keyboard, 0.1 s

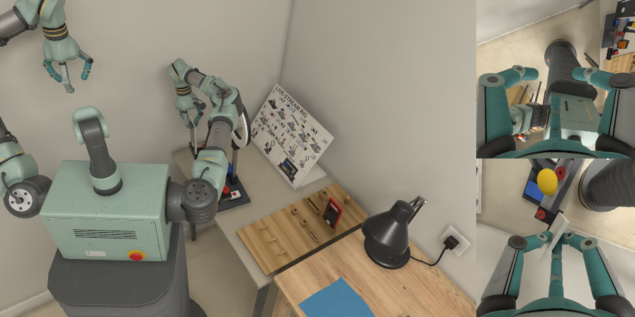R -129 1040 1143, 16 98 -13, -92 10 -37, 4, tips 0 -14 146, 7 5 144, -5 5 145. L -446 689 918, 0 100 -1, 72 1 69, 59, tips 0 38 139, 32 -19 139, -32 -19 139. Base. Camera 1340, 4 73 68, 100 -6 0

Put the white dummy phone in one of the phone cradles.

R> f6 x4
